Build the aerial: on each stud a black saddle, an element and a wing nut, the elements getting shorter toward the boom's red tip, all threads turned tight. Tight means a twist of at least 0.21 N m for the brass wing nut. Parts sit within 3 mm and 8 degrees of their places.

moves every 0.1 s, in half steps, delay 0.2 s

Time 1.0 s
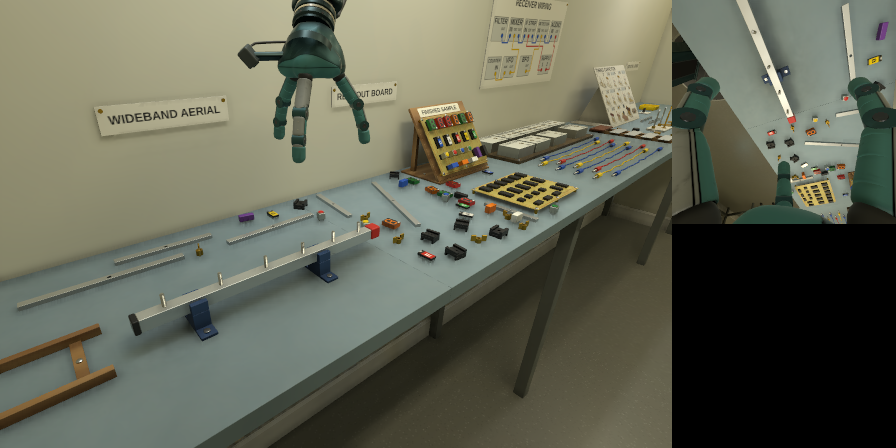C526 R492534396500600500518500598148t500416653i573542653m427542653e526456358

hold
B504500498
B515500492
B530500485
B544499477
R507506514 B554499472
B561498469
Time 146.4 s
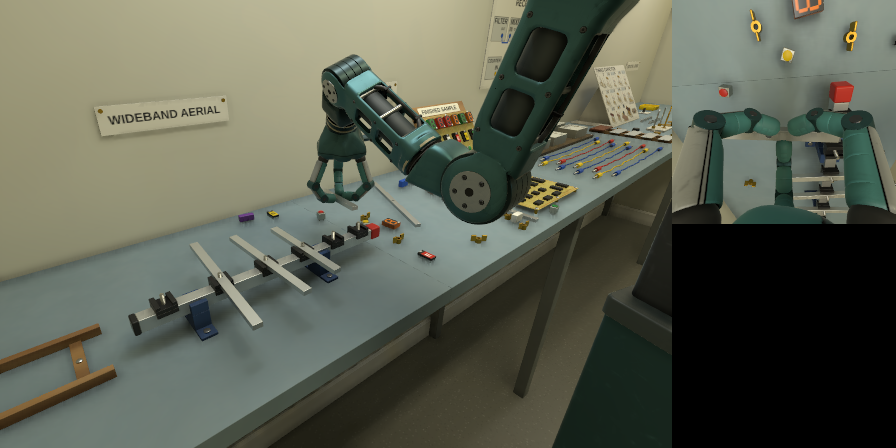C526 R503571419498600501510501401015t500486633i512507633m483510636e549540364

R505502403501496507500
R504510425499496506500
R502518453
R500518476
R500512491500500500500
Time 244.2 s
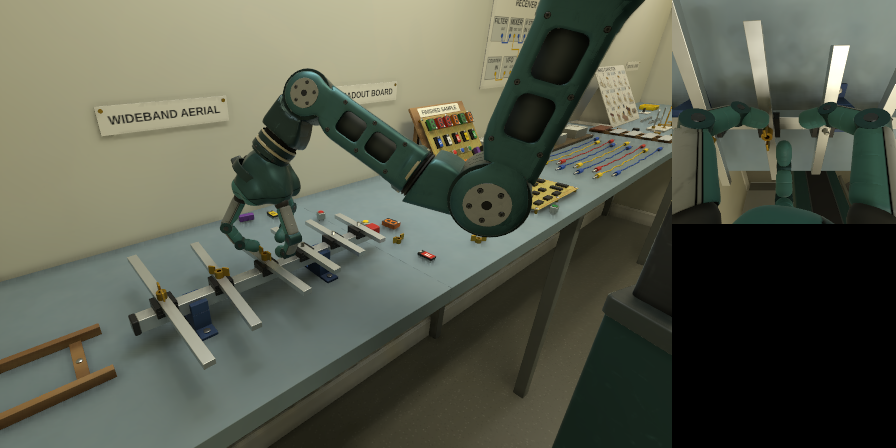C526 R475575379500600500598500518036t500473637i523513636m477513636e549541357

R467500467
R495500473
R524500480
R544500485
R544500490
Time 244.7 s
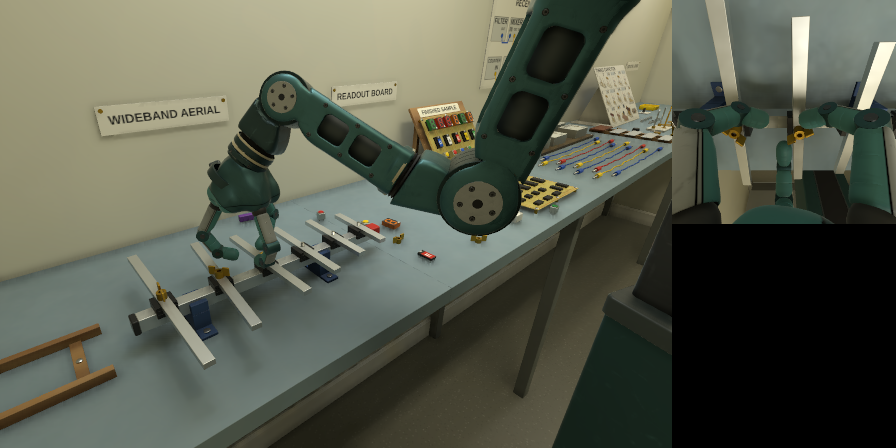C526 R469575372500600500598500518036t500474637i523513636m477514636e545540356

R529500509
R508500530
R492500545
R487502547
R477502522
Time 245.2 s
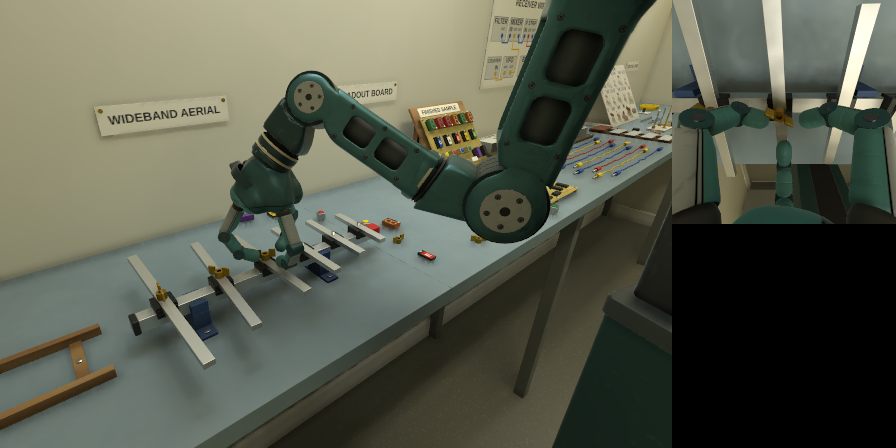C526 R477575372500600500598500518036t500473637i523513636m477513636e551542355

R471500491
R466498469
R468498465
R491500472
R523500480
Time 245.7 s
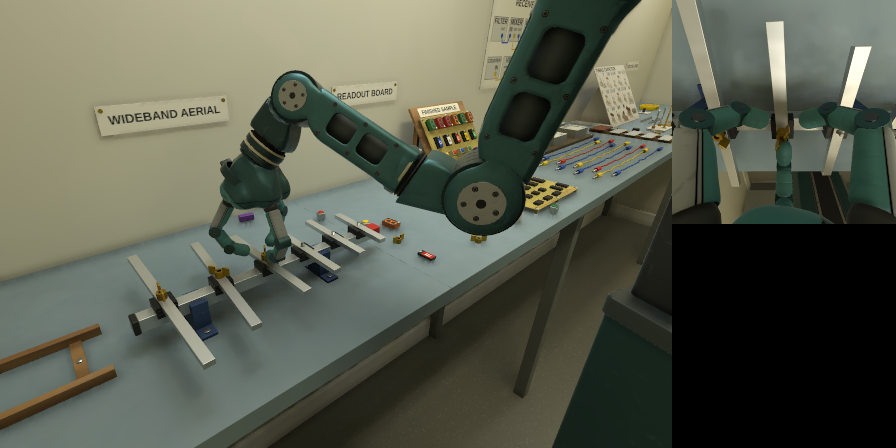C526 R471575375500600500598500518037t500473637i523513636m476514636e546541357

R544500485
R546500491
R529502509
R506500529
R491500544
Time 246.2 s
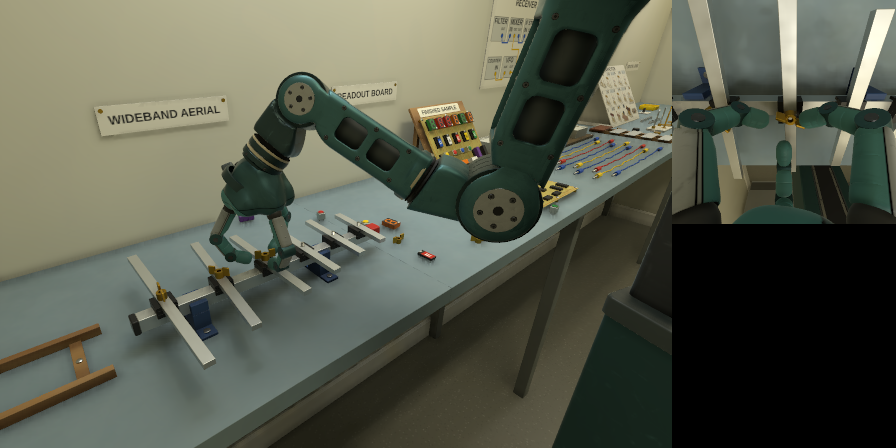C526 R475575370500600500598500518037t500474637i523514637m477513636e551542354

R487500547
R479500521
R471500491
R466500469
R468498465
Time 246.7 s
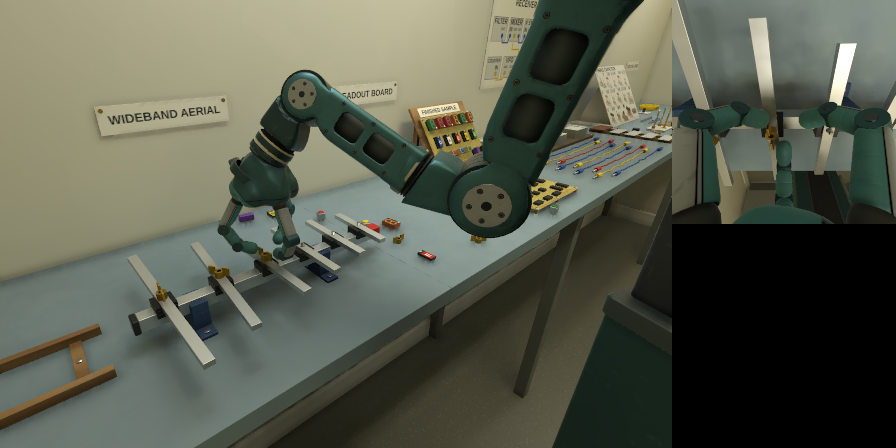C526 R474575378500600500598500518036t500473637i523513636m477513636e548541357

R491500472
R522500481
R544502485
R547500489
R530500507
